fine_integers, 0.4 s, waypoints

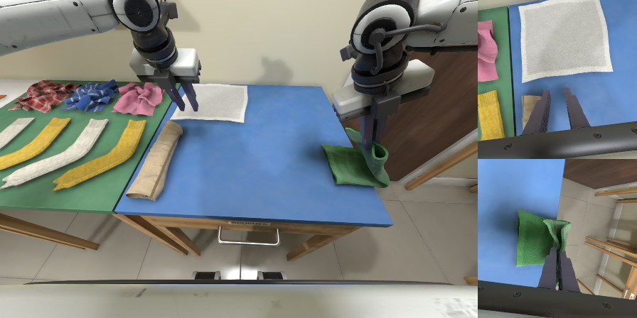R 419 -316 899, -2 -48 -87, -4 -87 48, 5. L 566 149 902, 38 -1 -93, -4 -100 0, 29. Base. Head 0 52. Camera 145 0 1180, 62 0 -78, 0 -100 0
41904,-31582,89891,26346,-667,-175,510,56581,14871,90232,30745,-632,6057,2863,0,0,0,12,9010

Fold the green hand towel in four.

41980,-29732,88674,24886,-674,-135,408,56581,14877,90212,30738,-635,6053,2863,1,2,3,35,9011
